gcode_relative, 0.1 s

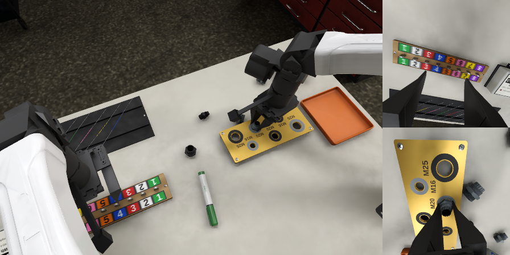R 423 -90 32, 1 0 -100, 100 7 1, 23. L 415 351 115, 1 5 -100, 5 100 5, 75. Camera 241 217 612, 42 -23 -88, -52 -85 -3

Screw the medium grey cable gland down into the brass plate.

T1 G91 G1 X0.8 Y0.2 Z0.0 A0.0 B-0.1 C-0.7 S38.4
